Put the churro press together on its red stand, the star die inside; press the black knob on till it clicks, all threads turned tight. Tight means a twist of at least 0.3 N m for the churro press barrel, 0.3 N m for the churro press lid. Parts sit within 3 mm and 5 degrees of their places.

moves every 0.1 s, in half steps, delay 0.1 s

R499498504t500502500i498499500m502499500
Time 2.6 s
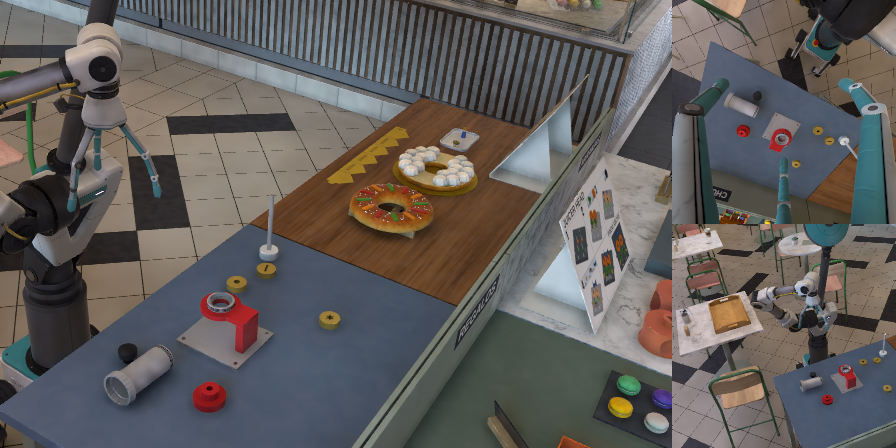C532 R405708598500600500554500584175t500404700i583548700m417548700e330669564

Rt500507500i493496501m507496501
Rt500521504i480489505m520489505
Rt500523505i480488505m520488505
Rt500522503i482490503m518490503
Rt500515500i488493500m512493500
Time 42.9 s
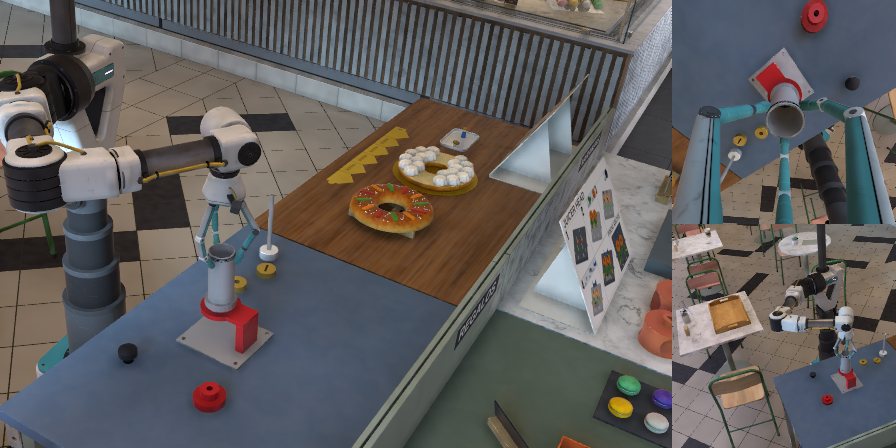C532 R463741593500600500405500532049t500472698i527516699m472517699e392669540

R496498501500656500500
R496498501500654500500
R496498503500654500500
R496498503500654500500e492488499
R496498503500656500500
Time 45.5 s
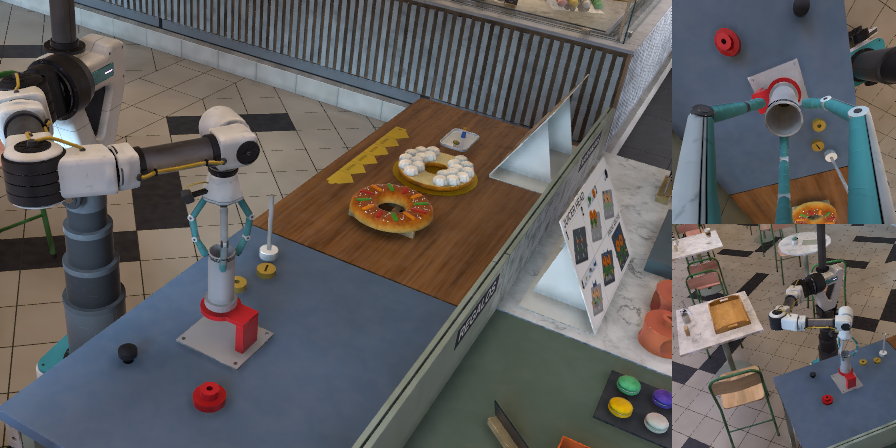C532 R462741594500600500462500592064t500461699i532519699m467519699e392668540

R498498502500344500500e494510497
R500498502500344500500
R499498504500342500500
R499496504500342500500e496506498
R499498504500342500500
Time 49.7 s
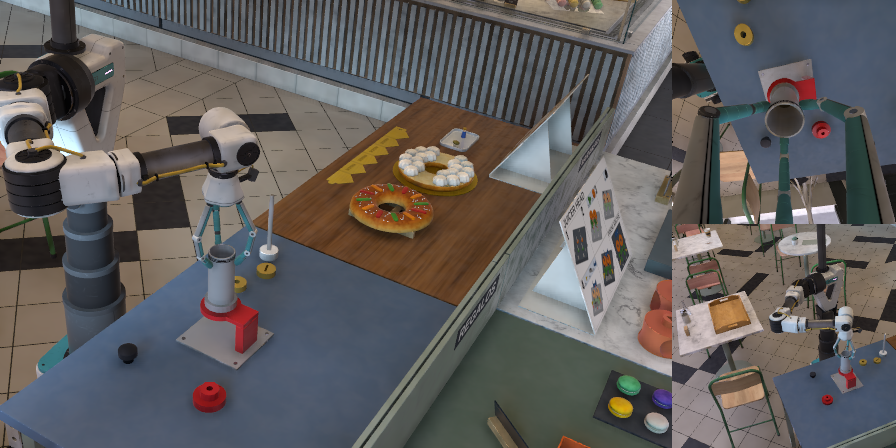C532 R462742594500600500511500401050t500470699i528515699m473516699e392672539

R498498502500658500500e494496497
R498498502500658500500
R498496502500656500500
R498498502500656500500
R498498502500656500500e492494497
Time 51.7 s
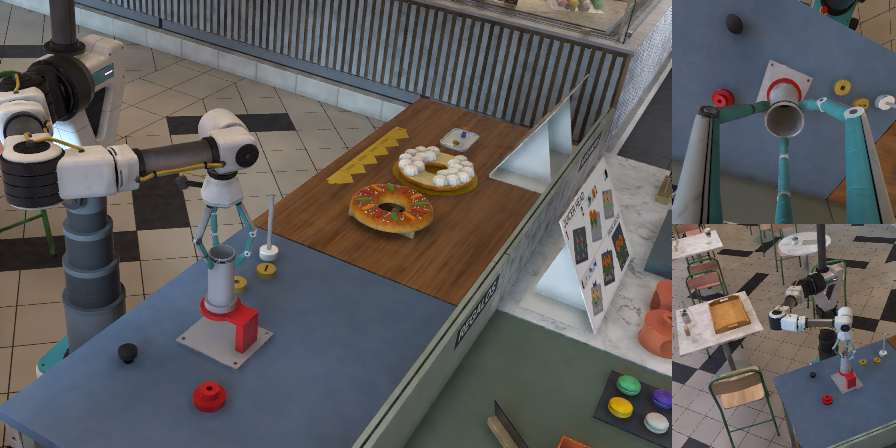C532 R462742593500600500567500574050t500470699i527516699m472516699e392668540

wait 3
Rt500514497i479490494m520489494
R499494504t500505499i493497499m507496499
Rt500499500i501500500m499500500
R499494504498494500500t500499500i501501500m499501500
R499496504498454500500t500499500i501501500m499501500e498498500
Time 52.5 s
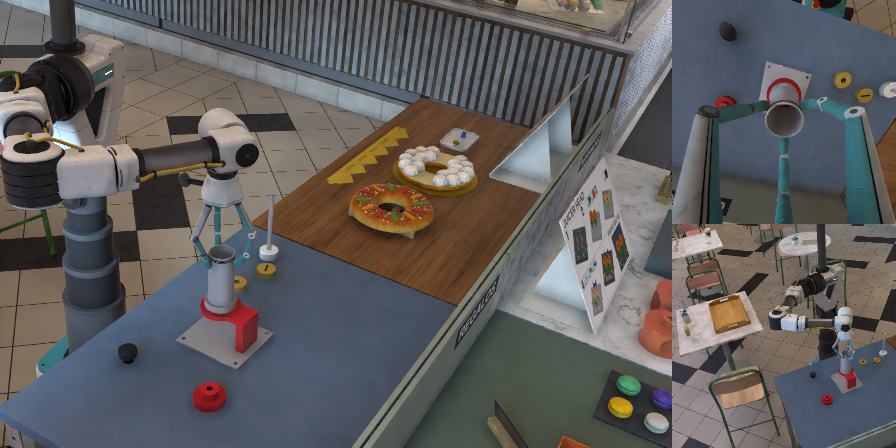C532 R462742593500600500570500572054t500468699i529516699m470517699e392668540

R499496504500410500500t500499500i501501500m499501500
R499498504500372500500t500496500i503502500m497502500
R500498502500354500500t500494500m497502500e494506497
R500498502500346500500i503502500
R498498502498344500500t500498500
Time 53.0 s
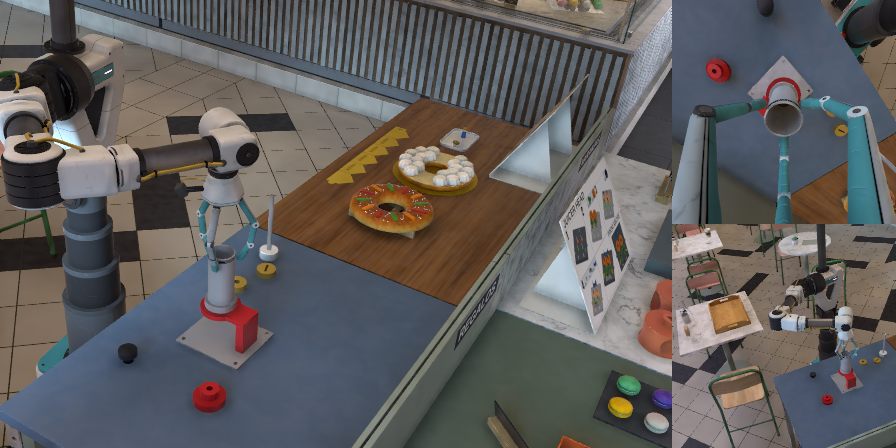C532 R462742593500600500502500600063t500462699i532519699m467519699e392668540

R498498504498344500500
R498498504498344500500e496508498
R498498502500342500500
R500498502500342500500
R500498502500342500500e494506497
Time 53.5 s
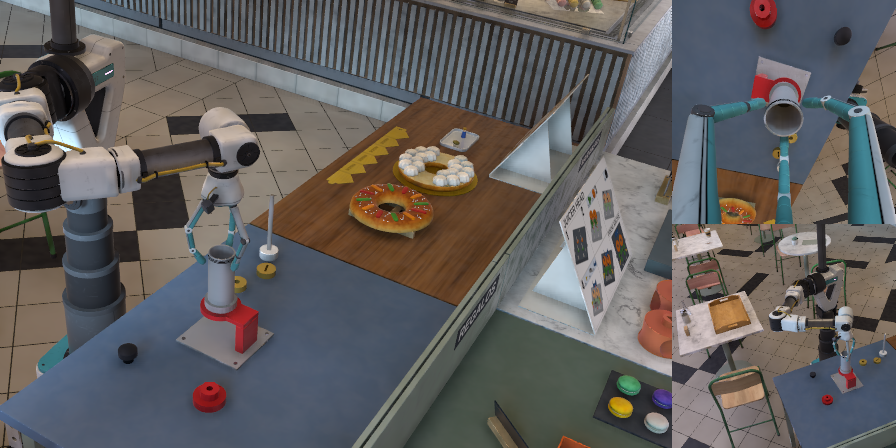C532 R462742593500600500415500552064t500461699i533519699m467519699e392670540

R500498502500344500500
R498498504500344500500
R498498504500344500500
R498498504500342500500e496508498
R500496502500342498500
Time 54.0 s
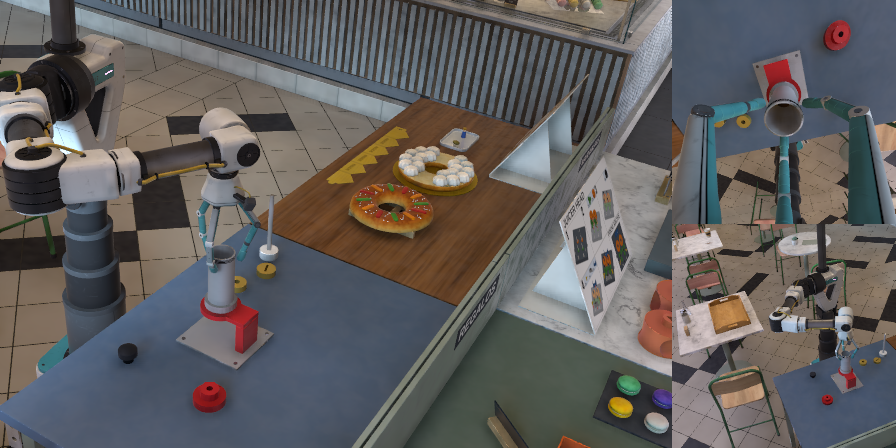C532 R462742593500600500412500453064t500461699i533519699m467519699e392671540

R499496504500342500500
R498498504500344500500e496502498
R498498504500344500500
R500498502500344500500
R498498502500342500500
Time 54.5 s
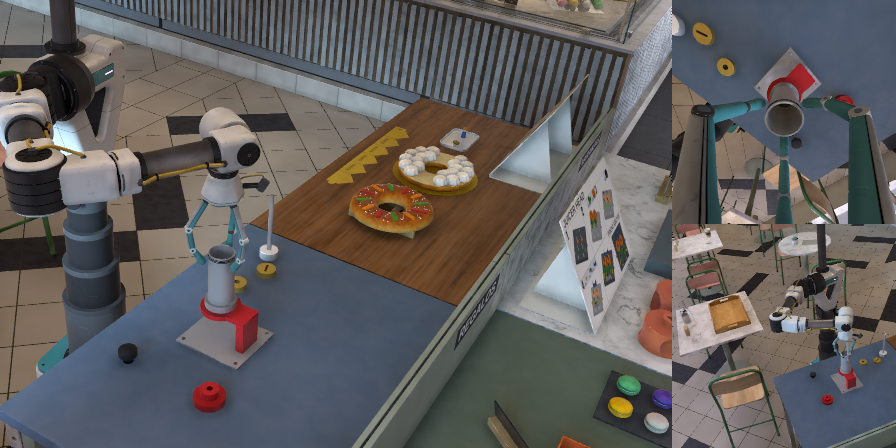C532 R462742594500600500496500400064t500461699i533519699m467519699e392671539

R498498502500342500500
R500498502500342500500e494504497
R499498504500342500500
R499496504500344500500
R499498504500344500500
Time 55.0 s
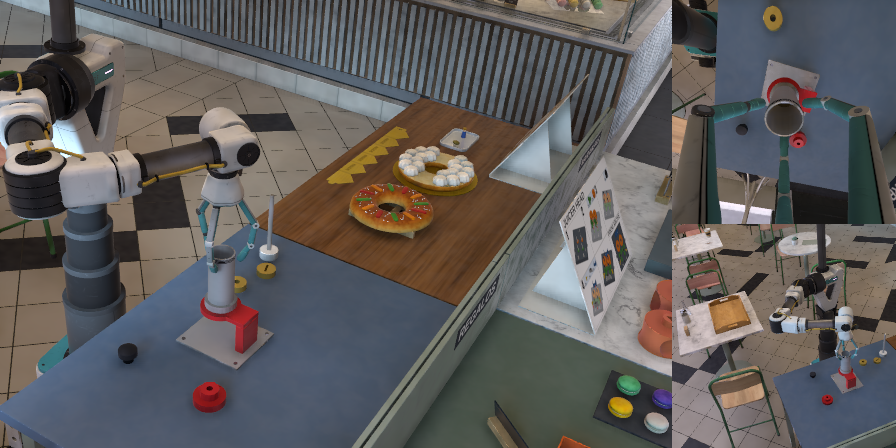C532 R462742593500600500585500447064t500461699i533519699m467519699e393672539

R500498502500344500500
R500498502500350500500e494502497
R498498502500388500500
hold
hold
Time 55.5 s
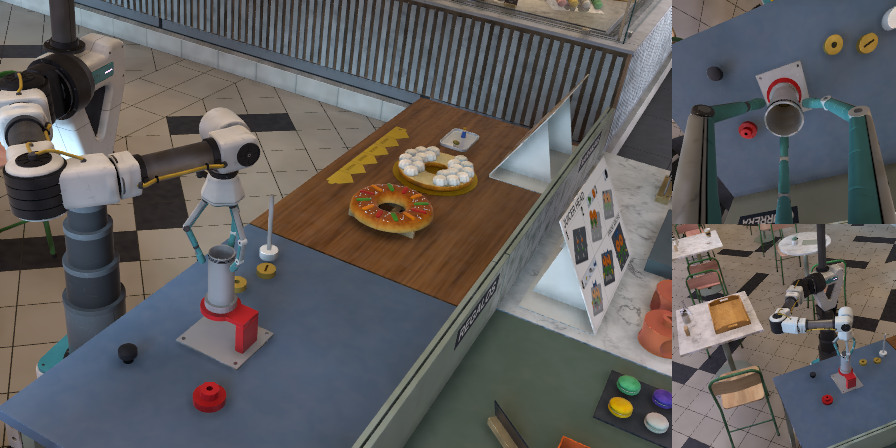C532 R462742593500600500595500530064t500461699i533519699m467519699e392673539

hold
R499496504
hold
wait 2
R498500502t500504500i496497500m504497500
hold
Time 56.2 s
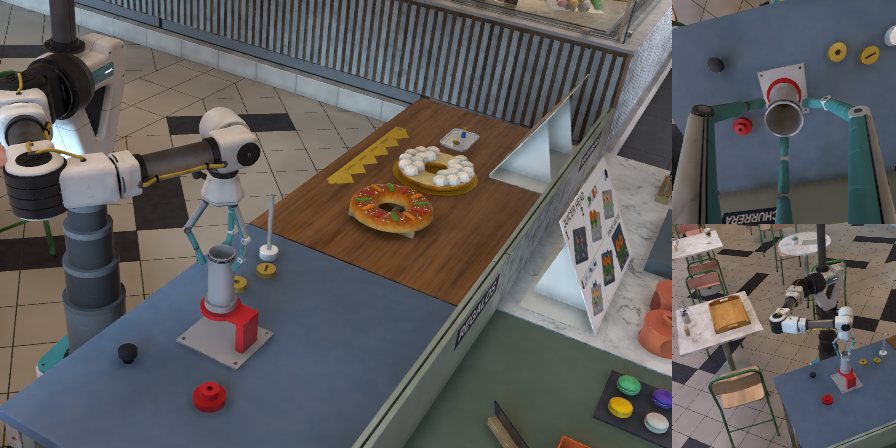C532 R462742593500600500594500533062t500462699i532519699m468519699e393673539

Rt500504500i496498500
R498500504t500504500i496498500m504498500
Rt500504500i499500500m504498500
R498498504500506500500t500504500i501500500m500501500
R498498504500544500500t500501500i497498499m503498499
R499498504500590500500t500505499i490494498m509495498
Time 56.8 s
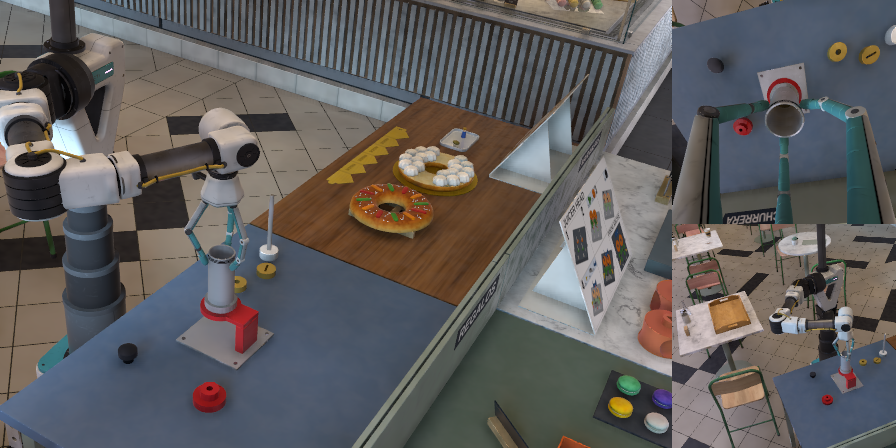C532 R462742593500600500596500529054t500468699i530517699m471518699e392673539

R499498504500626500500t500506499m510493498
R499498504500644500500i491496498m509493498
R499498504500650500500e494496497
R499498504500654500500
R499498504500654500500
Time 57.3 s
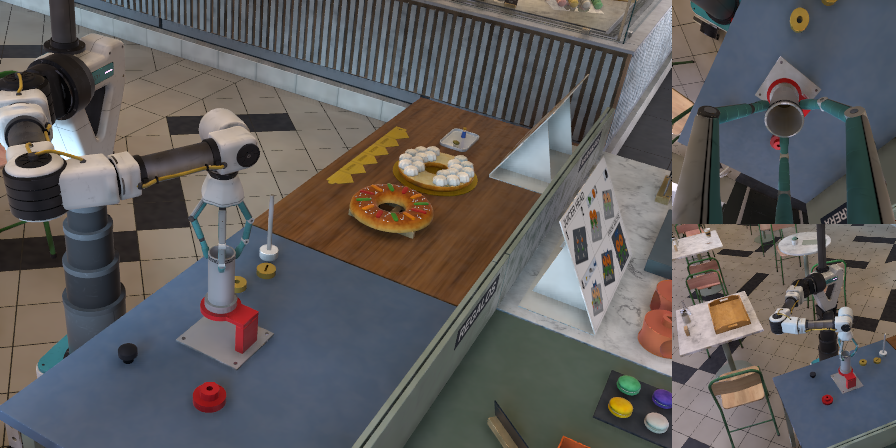C532 R462742594500600500582500443052t500468699i528516699m472517699e392673539

R499498504500654500500
R498498504498654500500e492492497
R498498502498654500500
R500498502500654500500
R500498502500656500500
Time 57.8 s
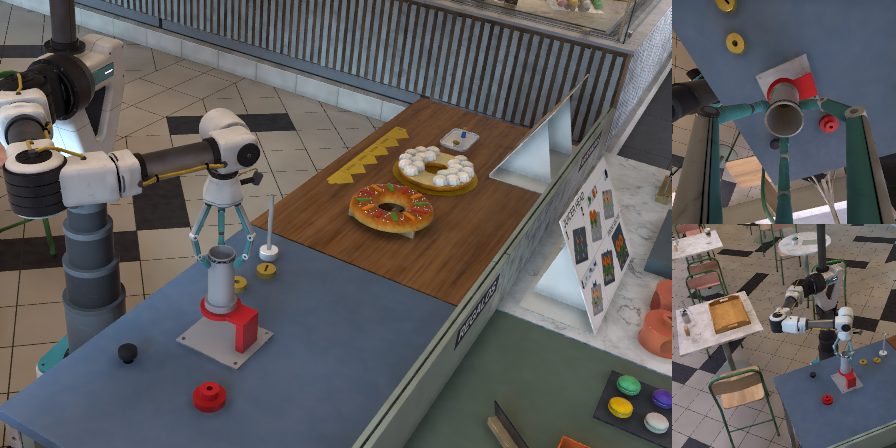C532 R462742594500600500494500400052t500468699i529516699m472516699e392672540

R500498502500656500500i490497498m507493498
R500498502500656500500e494496497
R498498504500654500500
R498498502500654500500
R498498504500654500500
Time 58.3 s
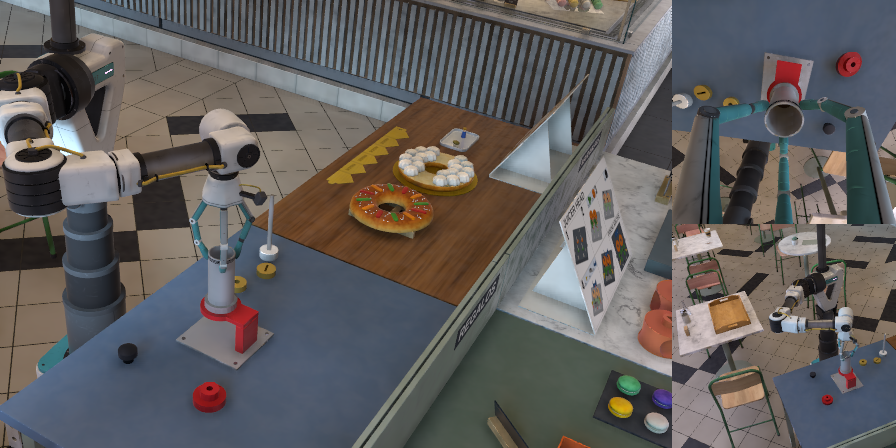C532 R463743593500600500407500462052t500468699i528516699m472516699e392671539

R498498504500654500500e496494498
R498498504500654500500
R498498504500654500500
R498498504500654500500
R498498502500648502500i491498499
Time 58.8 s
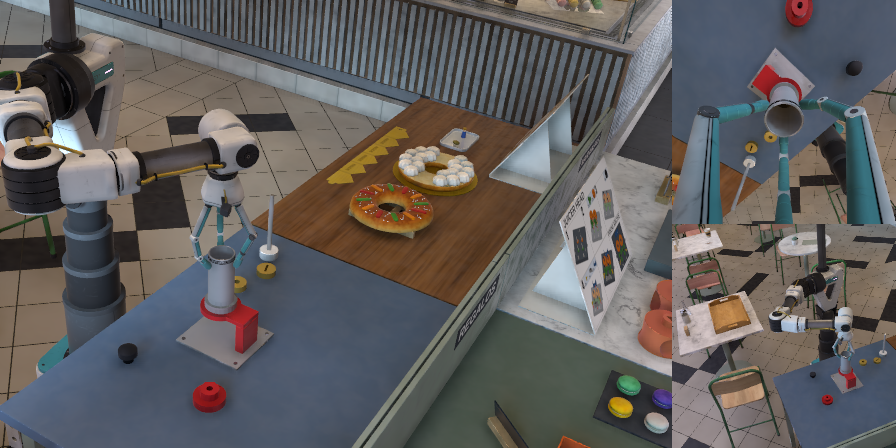C532 R462743593500600500414500551052t500468699i529515699m473517699e392670539

R498498502500610502500
R500498502500566500500i492501499m505488498
hold
Ri492503499m503486498
hold
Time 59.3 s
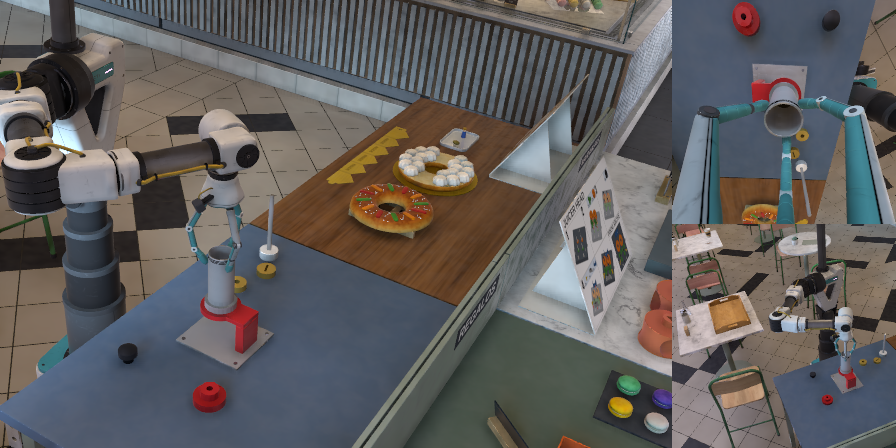C532 R462743593500600500446500584051t500468699i529514699m474520699e392670539

hold
R498498504500528500500t500510497i484499497m512489496
R498498504500552500500t500523493i468490491m527480490
R498498504500574500500t500537487i452480480m543471480
R498496504500578500500t500540485i446479476m547466476
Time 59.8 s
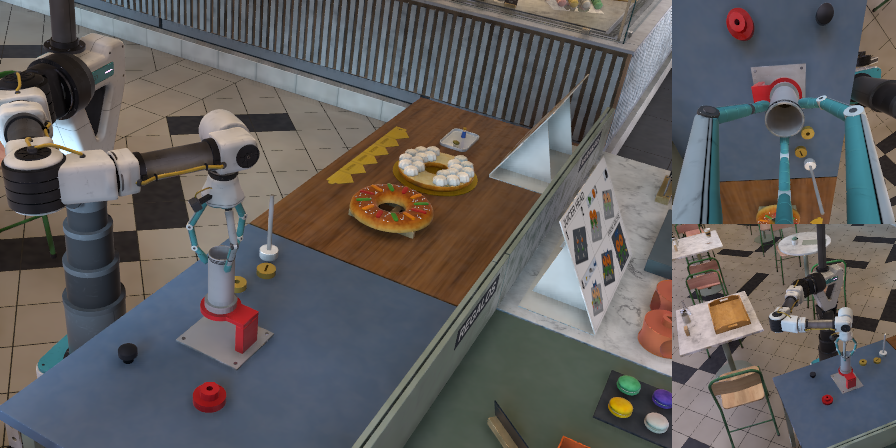C532 R463743593500600500464500593049t500470698i531511699m476519699e392671539

R496496503500562502500i443483476m543462476
Ri443489477m542457475
Ri442493477m539453475
Ri441496477m536450475
Ri441497477m535449475
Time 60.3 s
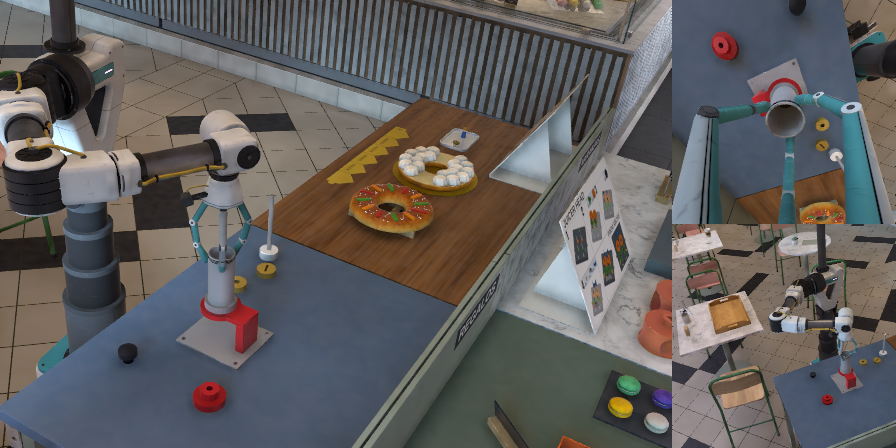C532 R463743593500600500488500599048t500471698i531506699m479524698e392671539

Ri441498478m534448475
Rt500529491i453494484m532460482
R497494506t500510498i485497497m511488497
Rt500499500i501500500m500501500
Rt500499500i501501500m499500500
R497494506t500499500i501502500m498500500
R498494504t500499500i501502500m498500500
Rt500495500i504505500m493501500
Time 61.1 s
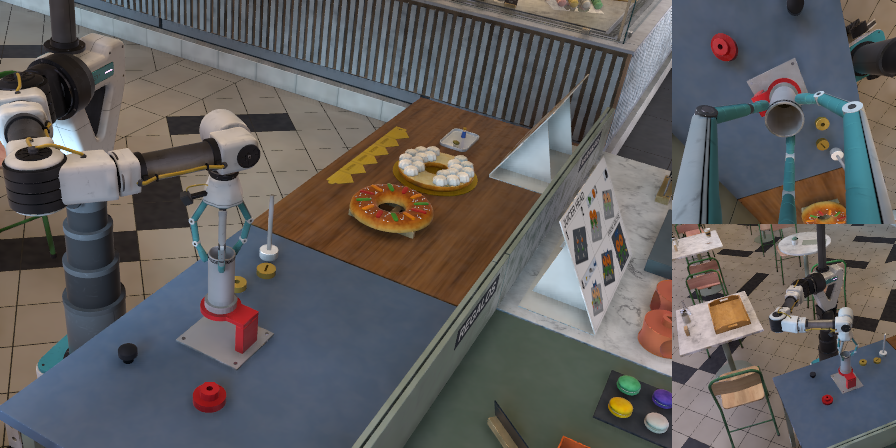C532 R462743593500600500489500599054t500467698i533507699m478526699e392670540

Rt500489501i506511501m488500501
Rt500489501i504511501m488498501
Rt500495501i502508500m492497500
Ri500504500m496497500
hold
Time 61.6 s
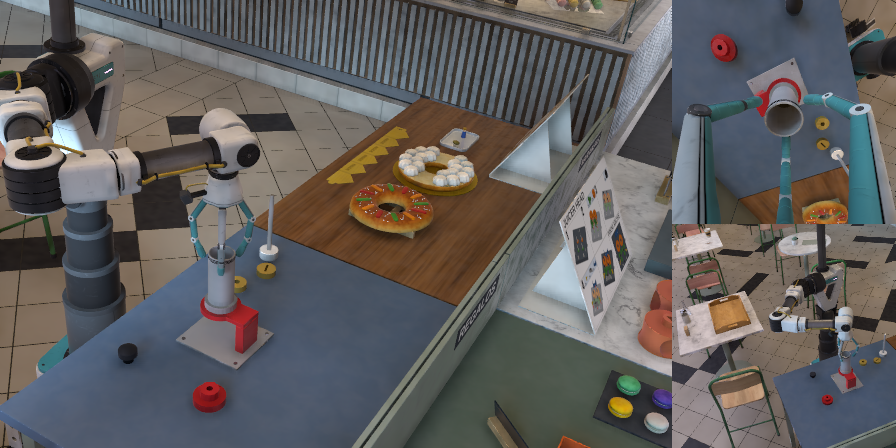C532 R462742593500600500490500599074t500456699i538519700m464523699e392670540

Ri499502500
R499494504t500503500i497500500m502498500e492484499
R498480504t500508500i492496500m507495500
R499456506t500512500i489494500m510494500
R500424514500492500500t500512500i489494500m510494500
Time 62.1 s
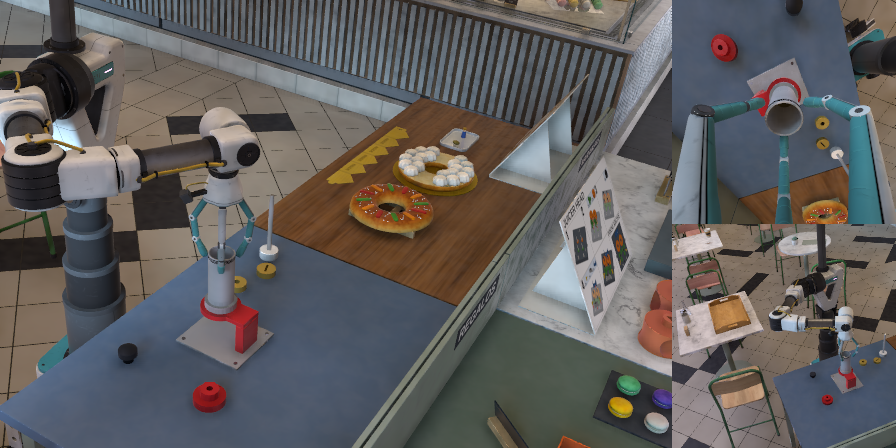C532 R462740593500600500490500599058t500465699i531518700m469518699e392668540

R506400531500484500500t500502499i497498499m503498499
R516402567500470500500t500511497i488493496m513493496
R523424600498460500500t500512497i486492496m514492496
R528454627498452500500t500512498i486492497m514492497e588468554
R532474639500448500500t500497502i505503503m495503503
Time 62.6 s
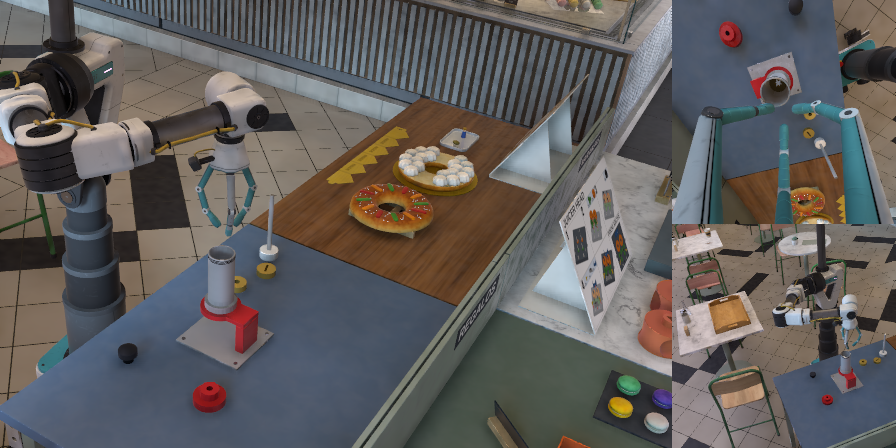C532 R466725605500600500471500596021t500481696i514508696m486508696e402661546

R532488643500446500500t500493503m491505504
R532498645500446500500
R532508645500446498500
R534516646500446498500
R532522643502446498500
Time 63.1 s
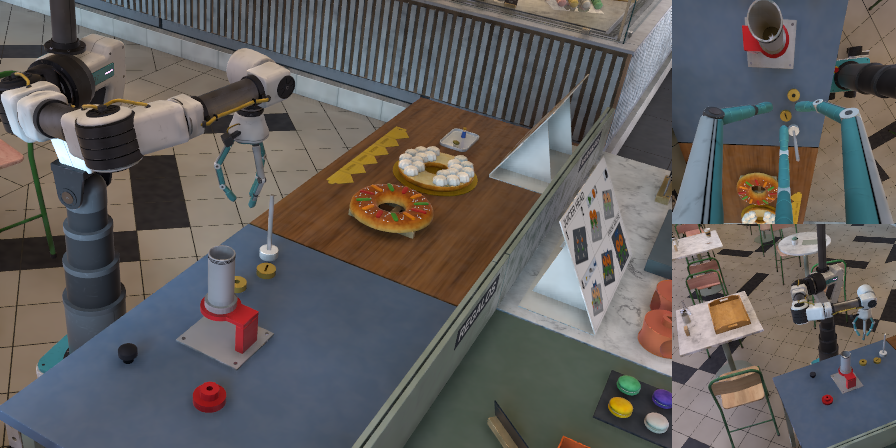C532 R473725635500600499436500577039t500474699i523513699m478513700e422658561

R532526643502446500500
R532532641502446500500
R532538641500448500500e575514605
R531550637500450498500
R529564631500452498500
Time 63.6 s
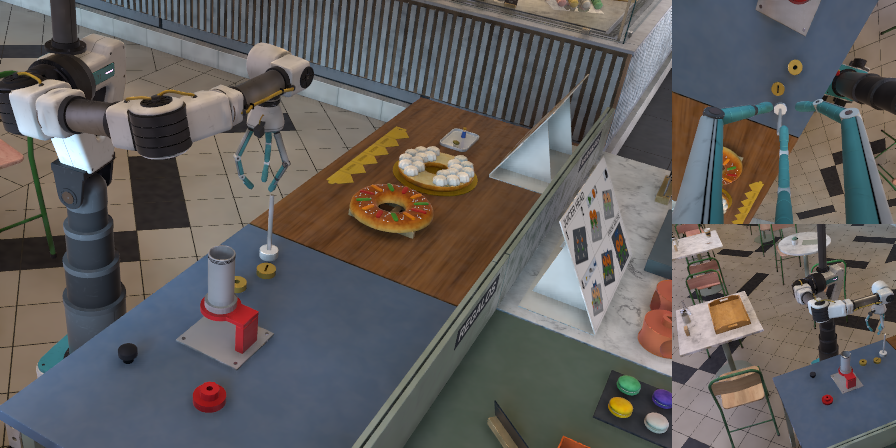C532 R480731659499600500415500553039t500474699i523513699m477513700e439661581

R522588608500464498500
R518606581500476498500
R510610550
R505602525502494498500
R501582510
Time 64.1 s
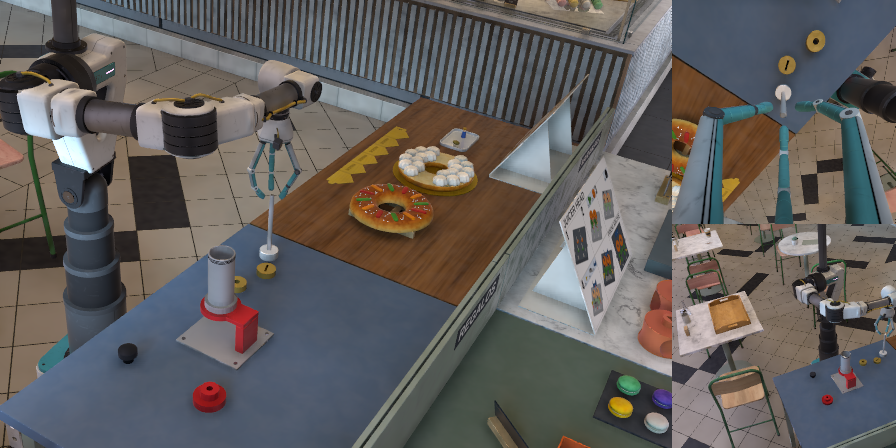C532 R483750675500600500408500538039t500474699i523513699m477513700e446671594

R498560504
R498534504
R498516504
hold
hold
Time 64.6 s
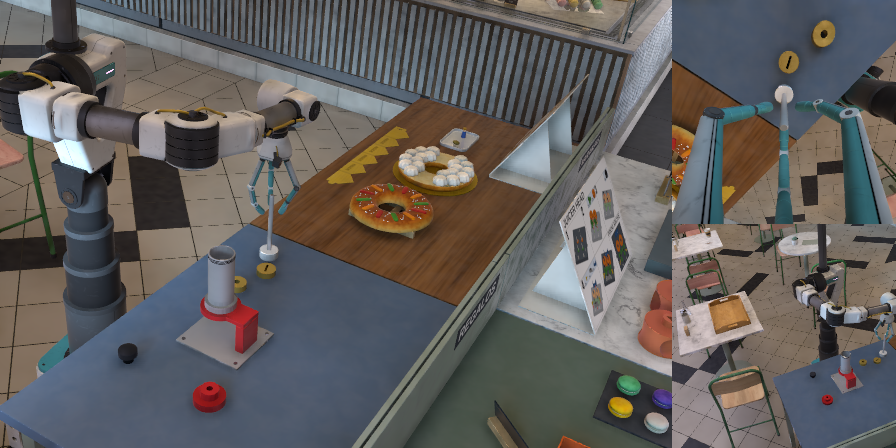C532 R483758675500600501407500538039t500474699i523513699m477513700e447675594

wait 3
Rt500505500i495497500m505497500
R498500502t500511500i490494500m510494500
R498502502t500512500i490494500m511494500
R498502502498492500500t500507500i494497500m505497500
R498502502498454500500t500511497i486492495m514492495
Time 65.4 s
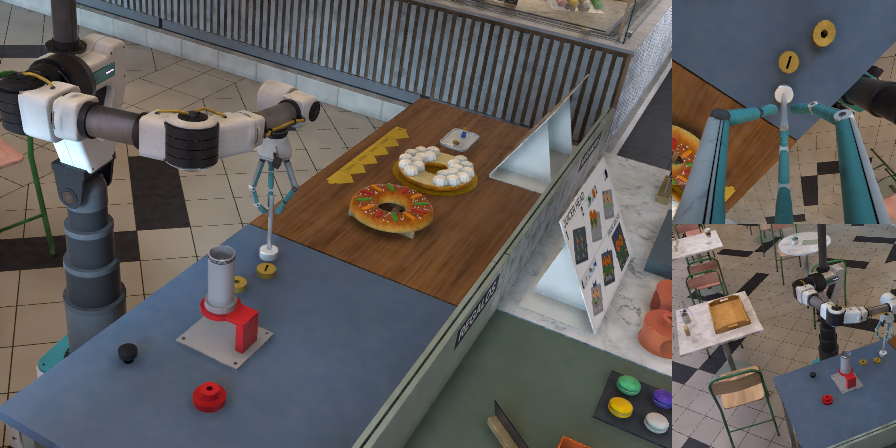C532 R483758675500600501407500538017t500486699i513508700m487507700e447675594

R500500502498408500500t500502500i498499500m502499500
R500498502500372500500t500505499i494496498m506496498
R500498502500360500500t500517493i479488490m521488490
R500498502500392500500t500529486i465479479m536480479
Ri467479480m535481480
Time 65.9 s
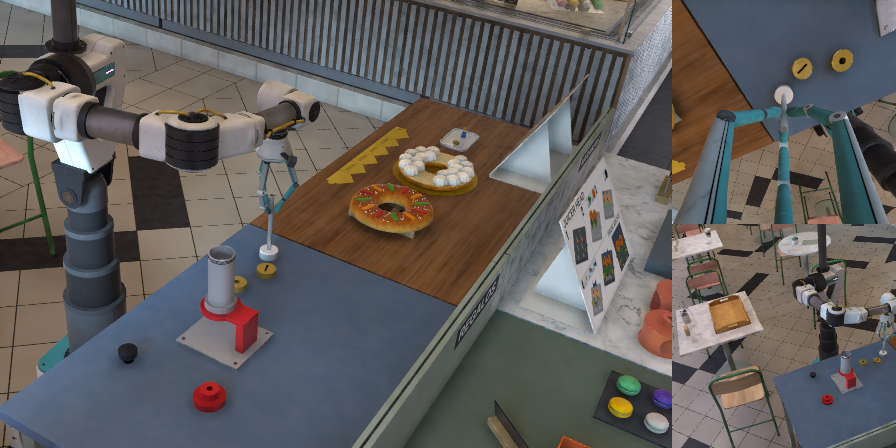C532 R483759675500600500405500468005t500491698i507506698m492504698e447676594

R498498504500472500500t500525488i468479481m534481481
Rt500526488i467477480m536480479
Ri465476478m537480478
R498496502t500528487i464476477m539480477
R498480500
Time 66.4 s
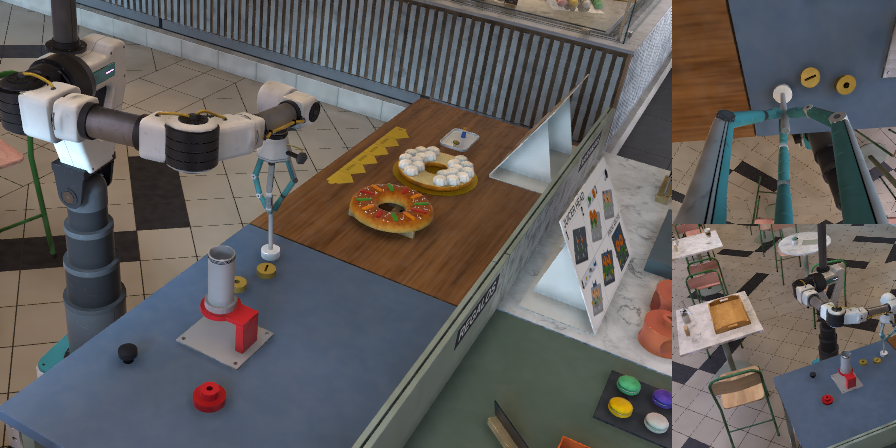C532 R483759675500600500410500457005t500492697i507506698m492504698e447676594

R497458494500498500500i464475477
R493426477500492500500
R488400454500484500500
R481386429500472500500
R475384410500462500500
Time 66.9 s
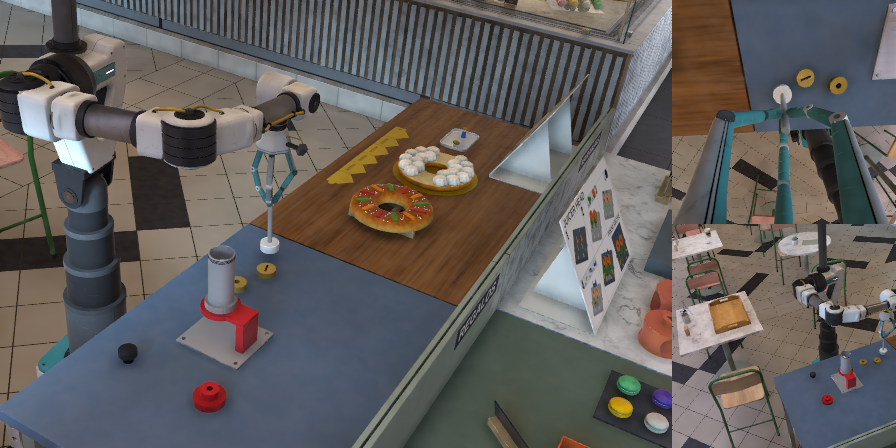C532 R482746669500600500413500451005t500492697i507506698m492504698e444670588

R471390395500454500500
R470394389498450500500
R469398385498448500500
R469400385498448502500m540481477
R469400385498448502500
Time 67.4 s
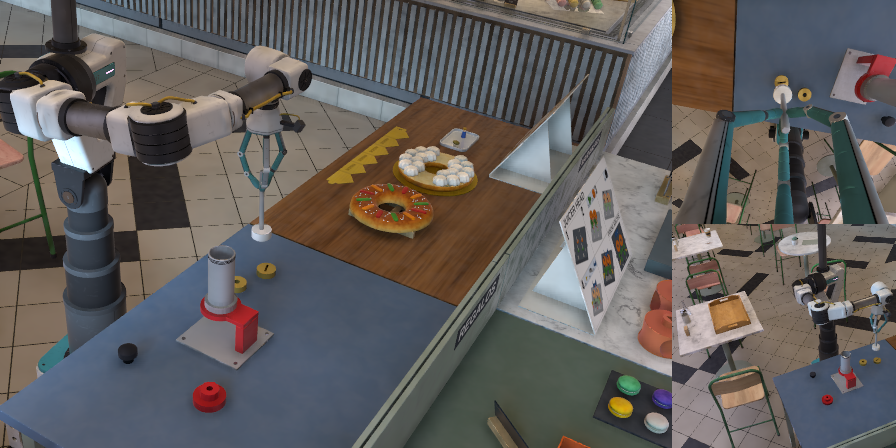C532 R477727650501600501431501428005t500492697i507506698m492504698e432661571

R469400383500448502500
R469400383500448500500e421472427
R469400383500448500500e416458435
R469402383498448500500e409452438
R467402383498450502500e404442445
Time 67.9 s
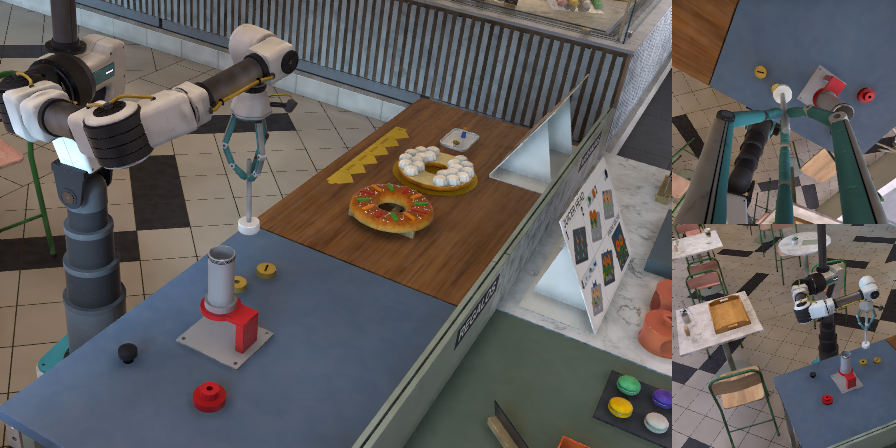C532 R470707624500600501463501407005t500492697i507506698m493506698e416654557

R467412379498450502500e402448449
R466424375498452502500e396454450
R468458377500460500500e402478451
R468492387500470500500t500527488i464475477m538479477e412506450
R476522418500480500500e437524460
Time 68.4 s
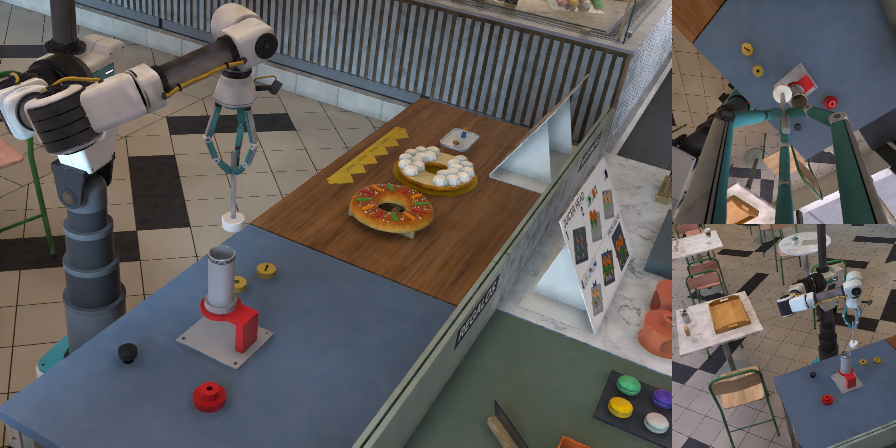C532 R465695602500600500489500401005t500492697i508505698m493506698e397647547

R486536450e459528471
R495528479
R497516496
R498504502498500500500
hold
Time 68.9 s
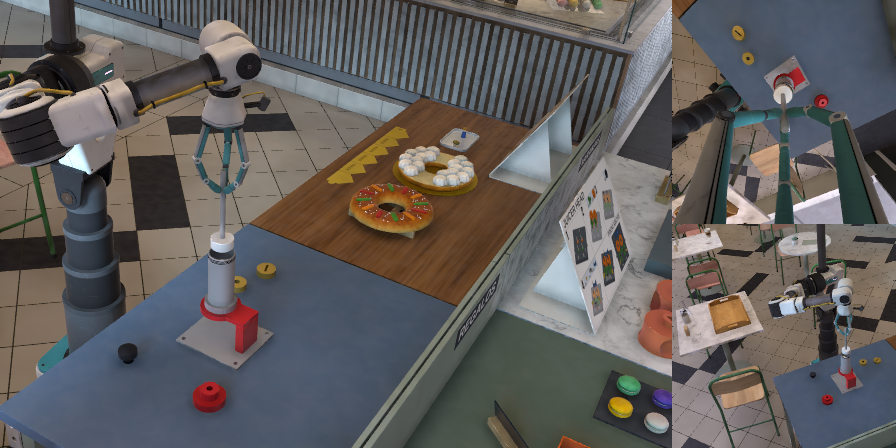C532 R462700593500600500496500400005t500492697i508505698m493505698e392650544

hold
hold
hold
R498498502
R498500500
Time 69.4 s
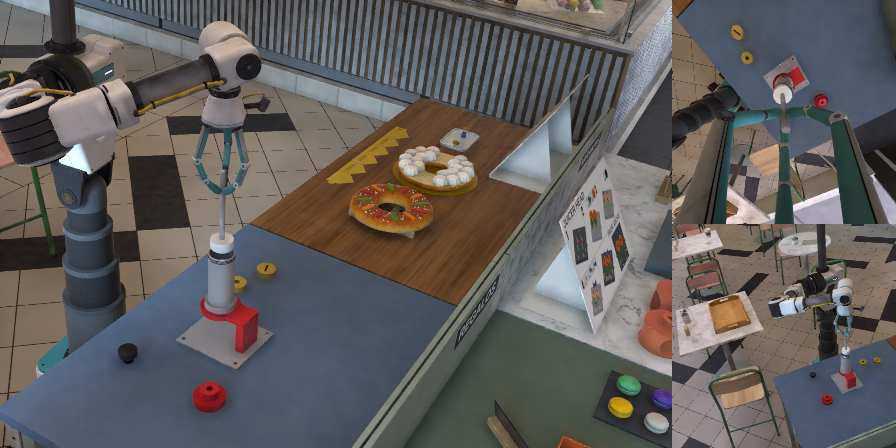C532 R462700593500600500496500400005t500492697i508505698m493505698e393650544

R499506496
R499512494
R499516496
R498518500
R500514502
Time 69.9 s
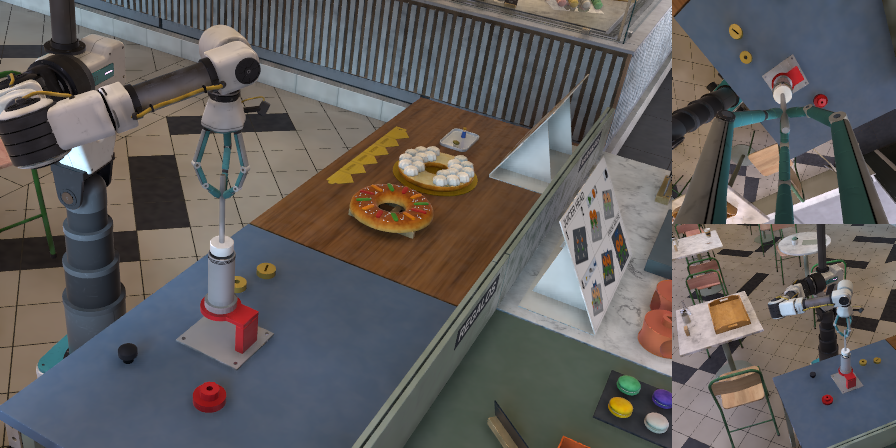C532 R462702592500600500496500400005t500492697i508505698m493505698e392652543

R499510504
hold
hold
hold
hold
